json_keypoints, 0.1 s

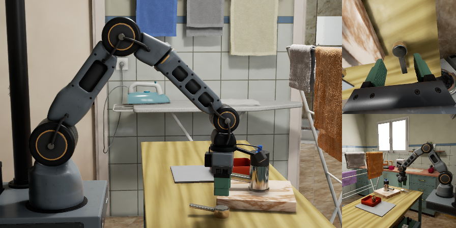R 498 15 81, 0 0 -100, -24 -97 0, 61. Base. Camera 272 -1264 493, 7 98 -16, 100 -7 0
{"arm": {"points": [498.5, 15.0, 200.9, 507.7, 54.5, 81.0, 488.2, -24.0, 80.9]}, "base": [0.0, 0.0, 0.000]}

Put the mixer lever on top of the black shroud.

{"arm": {"points": [495.2, 13.3, 178.8, 504.5, 52.9, 58.9, 487.0, -26.1, 58.8]}}
